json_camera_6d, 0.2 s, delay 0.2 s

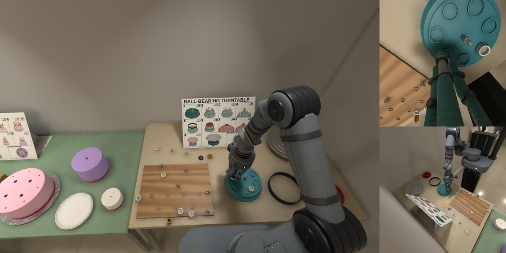R 214 239 859, -1 68 73, 100 -2 3, 23. Base. Camera 886, 0 -68 -73
{"arm": {"position": [0.214, 0.239, 0.859], "rotation": [-0.032, -0.730, 0.682, 0.999, -0.019, 0.026], "gripper": 0.023}, "base": [0.000, 0.000, 0.000]}

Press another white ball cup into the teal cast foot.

{"arm": {"position": [0.221, 0.246, 0.863], "rotation": [-0.031, -0.730, 0.683, 1.000, -0.022, 0.022], "gripper": 0.014}, "base": [0.000, 0.000, 0.000]}
